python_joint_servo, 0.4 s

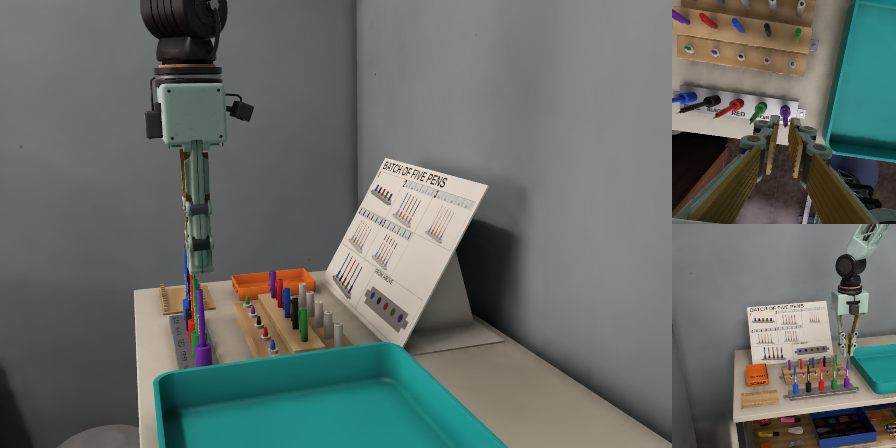R joints 49 33 116 0 31 -140, 469 -504 986, 0 0 -100, -100 -2 0, 15. Torso joints 152. Camera -449 -431 1223, 94 -28 -21, -29 -96 -1
arm.servo_j([0.854, 0.568, 2.032, -0.002, 0.540, -2.439])
arm.gripper.move(0.015)
torso.move(0.152)

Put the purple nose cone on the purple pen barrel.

arm.servo_j([0.825, 0.635, 1.852, -0.001, 0.657, -2.411])
